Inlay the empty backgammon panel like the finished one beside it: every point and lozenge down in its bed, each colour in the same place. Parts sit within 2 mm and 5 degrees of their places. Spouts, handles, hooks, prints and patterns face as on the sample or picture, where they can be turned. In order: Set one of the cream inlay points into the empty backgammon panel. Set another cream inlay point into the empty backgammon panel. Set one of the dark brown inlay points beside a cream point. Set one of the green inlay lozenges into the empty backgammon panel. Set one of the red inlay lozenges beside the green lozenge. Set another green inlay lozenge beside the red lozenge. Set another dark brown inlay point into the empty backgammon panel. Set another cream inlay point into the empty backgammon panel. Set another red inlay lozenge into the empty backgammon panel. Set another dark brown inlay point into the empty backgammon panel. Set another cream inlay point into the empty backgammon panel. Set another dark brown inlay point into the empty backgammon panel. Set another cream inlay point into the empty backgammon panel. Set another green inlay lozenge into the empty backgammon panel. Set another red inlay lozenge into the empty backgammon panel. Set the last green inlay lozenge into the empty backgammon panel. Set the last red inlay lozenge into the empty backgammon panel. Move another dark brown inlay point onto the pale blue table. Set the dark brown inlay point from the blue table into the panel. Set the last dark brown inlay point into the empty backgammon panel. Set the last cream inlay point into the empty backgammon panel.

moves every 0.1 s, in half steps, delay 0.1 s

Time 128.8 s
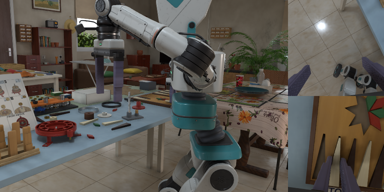C511 R553599698500600500562500578020e618525661 L471540450500600500450500586128e530506417

hold
hold
R500504500
R500508500498500499500
R499506502
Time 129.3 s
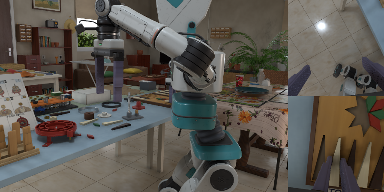C511 R553599699500600500562500578020e617525662 L471540450500600500450500586128e530506417

R499504502
hold
hold
R500502500
R500502500502500501510
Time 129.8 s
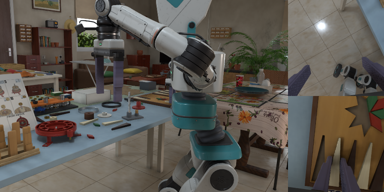C511 R552600699500600499562500578020e617525662 L471540450500600500450500586128e530506417

R500502500502500501506
hold
hold
hold
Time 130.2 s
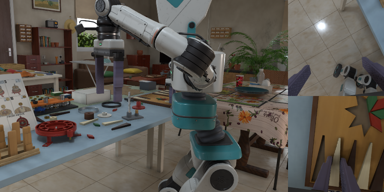C511 R552600699500600500562500578026e617525662 L471540450500600500450500586128e530506417

hold
R500498500
R501486498
R503476497
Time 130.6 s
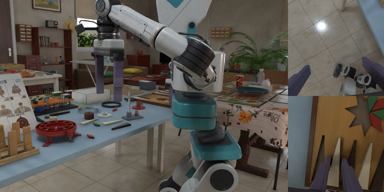C511 R553600699500600500562500578026e617525661 L471540450500600500450500586128e530506417

R502482499
hold
hold
hold
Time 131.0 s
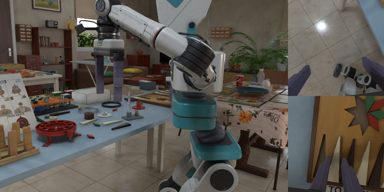C511 R553597699500600500562500578026e618524661 L471540450500600500450500586128e530506417

R500500500500500500481
hold
hold
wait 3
R500504500
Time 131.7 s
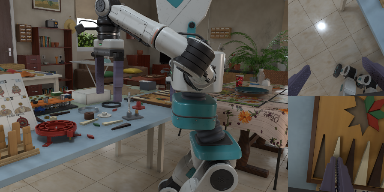C511 R553597699500600500562500578005e618524661 L471540450500600500450500586128e530506417

R500510500
R501516498
R501520498e500510500
R502522501
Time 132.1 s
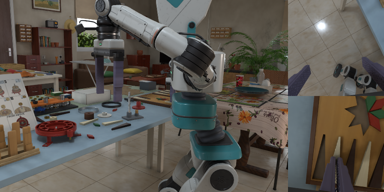C511 R553599698500600500562500578005e618525661 L471540450500600500450500586128e530506417

R502526501
R502530501
hold
hold
